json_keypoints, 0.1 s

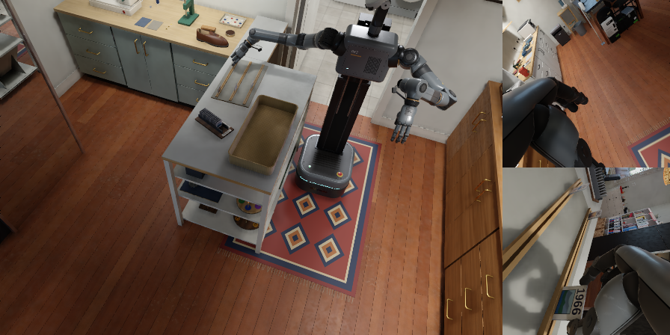R -84 -826 61, 1 -58 -81, 99 -12 10, 30, tips 17 14 124, 26 77 125, 6 43 74, -13 40 66. L 570 207 380, 0 0 -100, -100 0 0, 96, tips 17 13 122, 29 -106 123, 6 -107 125, -18 -107 121. Base. Camera 1910 -186 1583, -59 -13 -79, -29 96 6
{"right": {"points": [-85.7, -756.3, 158.7, -108.7, -822.8, 58.3, -59.3, -829.0, 63.6], "thumb": [16.6, 13.8, 123.6], "index": [26.3, 77.3, 125.2], "middle": [5.6, 43.4, 74.1], "ring": [-13.1, 40.1, 66.0]}, "left": {"points": [570.2, 207.5, 499.9, 512.1, 207.4, 380.0, 628.1, 207.4, 379.9], "thumb": [16.9, 12.7, 122.0], "index": [29.1, -106.0, 123.5], "middle": [5.6, -106.9, 124.6], "ring": [-18.0, -107.0, 121.0]}, "base": [0.0, 0.0, 0.000]}

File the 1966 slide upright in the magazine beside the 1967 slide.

{"right": {"points": [-85.4, -756.7, 167.7, -100.8, -824.2, 68.2, -66.7, -828.4, 71.8], "thumb": [17.6, 17.6, 123.6], "index": [26.3, 73.9, 125.2], "middle": [5.6, 43.4, 71.3], "ring": [-13.1, 40.1, 63.9]}, "left": {"points": [570.4, 207.5, 499.9, 512.1, 207.4, 380.1, 628.1, 207.4, 379.8]}}
